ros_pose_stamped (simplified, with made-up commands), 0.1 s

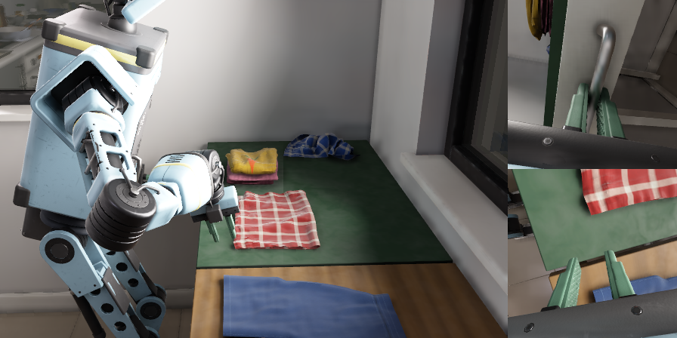R 309 -224 881, 23 22 -95, 97 -1 23, 31. L 84 439 731, 99 1 -15, -15 0 -99, 12. Base. Camera 324 -1400 1533, 4 92 -38, 100 -5 0
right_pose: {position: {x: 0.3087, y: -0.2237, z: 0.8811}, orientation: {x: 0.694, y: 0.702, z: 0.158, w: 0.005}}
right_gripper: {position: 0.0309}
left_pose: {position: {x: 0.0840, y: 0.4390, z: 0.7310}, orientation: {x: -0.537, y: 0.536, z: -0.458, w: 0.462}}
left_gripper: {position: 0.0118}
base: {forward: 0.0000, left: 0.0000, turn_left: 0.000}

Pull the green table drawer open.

right_pose: {position: {x: 0.3082, y: -0.2239, z: 0.8812}, orientation: {x: 0.694, y: 0.702, z: 0.159, w: 0.006}}
left_pose: {position: {x: 0.0597, y: 0.4364, z: 0.7291}, orientation: {x: -0.540, y: 0.541, z: -0.453, w: 0.459}}
left_gripper: {position: 0.0000}
